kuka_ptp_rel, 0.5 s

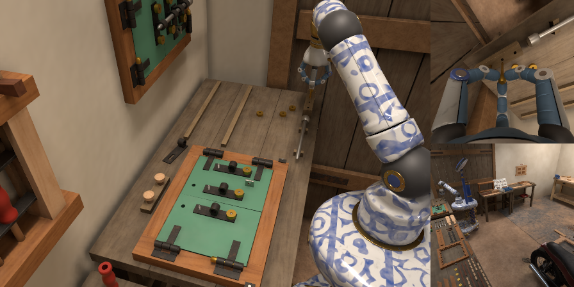R joints 40 49 -45 73 34 72 -115, 297 -508 903, 0 0 -100, 87 49 0, 9, tips 0 -13 132, 11 6 132, -11 6 132. Torso joints 463. Base. Camera 273 645 1557, 24 -73 -64, -95 -30 -1

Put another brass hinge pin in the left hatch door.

PTP_REL {A1 -17.33, A2 -10.84, A3 -5.35, A4 15.59, A5 -8.16, A6 -2.28, A7 3.97}
GRIP(0.0)
